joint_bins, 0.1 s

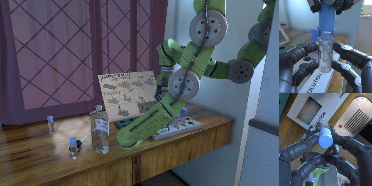R joints -52 11 7 95 58 -146 -108, 337 129 932, 1 0 -100, -78 -63 -1, 17, tips 18 -17 146, 18 17 147, -18 6 142, -18 -5 142. L joints 42 -5 11 40 124 -134 4, 346 122 849, 35 -94 0, -94 -35 0, 20, tips 18 18 146, 18 -18 146, -18 -18 146, -18 18 146. Torso joints 829. Base. Camera -347 646 1206, 85 -47 -25, -48 -88 1

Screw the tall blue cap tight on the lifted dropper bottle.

129 128 133 122 126 130 167 6 128 128 128 128 128 128 128 128 128 128 128 128 128 128 128 128 128 128 128 11 128 128 128 128 128 128 128 128 128 128 128 128 128 128 128 128
